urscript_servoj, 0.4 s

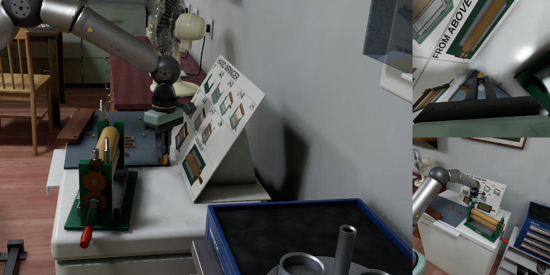R joints 5 44 -4 74 3 62 36, 661 -84 42, 0 0 -100, -72 -69 0, 14. Torso joints 459. Base. Camera 489 -1316 563, 21 91 -36, 98 -21 6
servoj([0.0929, 0.7754, -0.0688, 1.2942, 0.0555, 1.0749, 0.6357])
rq_move(222)
set_torso([0.459])
set_base([0.000, 0.000, 0.0000])

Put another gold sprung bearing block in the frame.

servoj([0.1171, 0.6846, -0.0529, 1.3021, 0.0496, 1.1508, 0.5559])
rq_move(255)
set_base([0.000, 0.000, 0.0001])
